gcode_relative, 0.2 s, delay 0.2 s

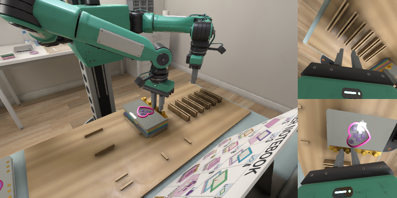R 604 -8 74, 0 0 -100, -96 -29 0, 22. L 592 221 121, 1 0 -100, 51 -86 1, 24. Base. Camera 996 -348 449, -67 50 -55, 60 80 0

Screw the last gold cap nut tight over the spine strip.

T1 G91 G1 X0.7 Y0.0 Z-0.6 A0.1 B-0.4 C24.2 S21.5
